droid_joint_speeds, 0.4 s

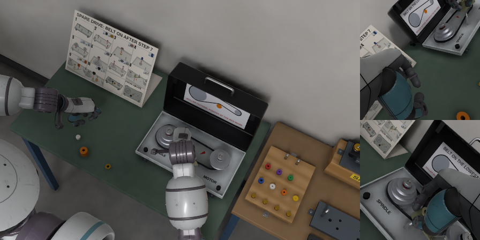R joints 24 33 -22 117 31 -80 16, 603 -182 939, 0 1 -100, 95 31 0, 12, tips 21 40 153, 34 69 154, 9 76 155. L joints 65 67 -82 127 43 -50 42, 520 198 956, 0 0 -100, -87 50 0, 4, tips 24 -41 133, 27 -76 135, 9 -55 92. Torso joints 566. Base. Camera -102 -485 2537, 45 20 -87, 48 -88 5

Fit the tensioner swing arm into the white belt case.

[-0.02, 0.01, 0.01, 0.01, -0.01, 0.00, 0.02, 1.00, 0.000, 0.000, 0.000, 0.000, 0.000, 0.000, -0.001, -0.003, -0.004, 0.00, 0.00, 0.00, 0.00, 0.00, 0.00, 0.00, 0.97, 0.000, 0.000, 0.000, 0.000, 0.000, 0.000, 0.000, 0.000, 0.000, 0.000, 0.000, 0.000, 0.000]
